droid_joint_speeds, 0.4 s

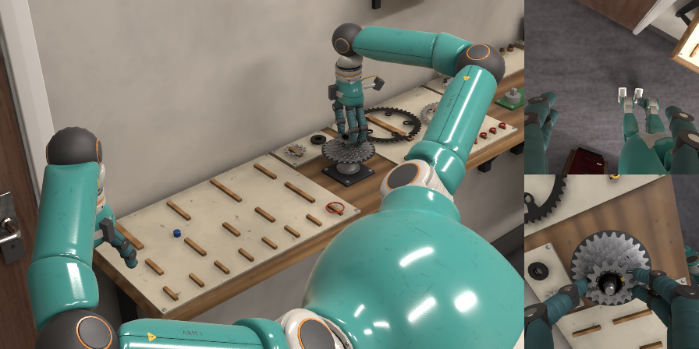R joints 91 123 -69 97 111 -86 -141, 377 -574 945, 0 -1 -100, -76 65 -1, 53, tips 0 -37 146, 12 33 147, -12 32 147. L joints 159 88 -94 110 -53 105 -33, 399 252 1105, 0 0 -100, 0 -100 0, 126, tips 0 75 145, 12 -74 147, -12 -74 147. Torso joints 372. Base. Camera -331 964 1913, 44 -72 -53, -87 -50 -5

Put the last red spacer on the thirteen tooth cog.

[0.00, 0.00, 0.00, 0.00, 0.00, 0.00, 0.00, 0.51, 0.000, -0.005, 0.000, 0.000, 0.012, 0.000, 0.000, 0.015, 0.000, 0.00, 0.00, 0.00, 0.00, 0.00, 0.00, 0.00, 0.00, 0.000, 0.000, 0.000, 0.000, 0.000, 0.000, 0.000, 0.000, 0.000, 0.000, 0.000, 0.000, 0.000]
